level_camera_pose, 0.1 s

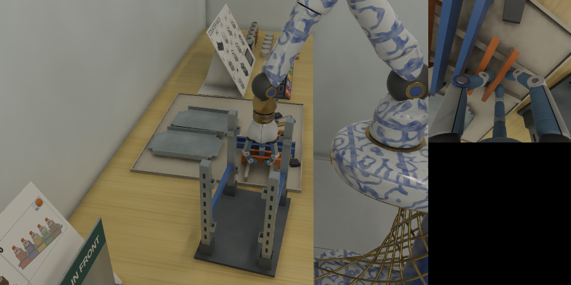R 138 710 985, 2 100 8, -20 8 -98, 23, tips 0 -20 147, 17 10 147, -17 10 146. Base. Camera 749, 0 55 84, 100 0 0
R534677496502600508480508402023t500500500i500500500m500500500 B500500500

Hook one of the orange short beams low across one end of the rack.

R534677496501600508480508402020t500503500i497499500m502499500
